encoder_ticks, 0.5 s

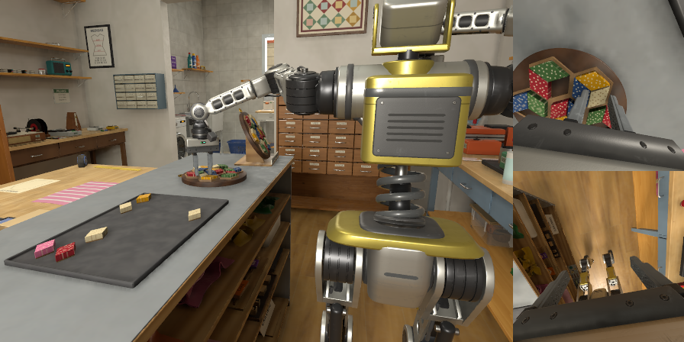R joints 128 29 -101 98 -56 94 -113, 394 -89 295, 0 0 -100, 0 -100 0, 110. L joints 101 21 108 92 80 68 108, 249 605 45, 0 0 -100, -60 80 0, 36. Torso joints 418. Base. Camera -755 106 313, 93 28 -24, 29 -96 -1
3503,2372,899,3160,1406,3112,764,110,3198,2282,3276,3097,2955,2823,3277,36,418,0,0,2048

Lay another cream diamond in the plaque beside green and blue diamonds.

3503,2372,899,3160,1406,3112,764,110,3256,2270,3219,3231,2946,2831,3137,41,418,0,0,2048
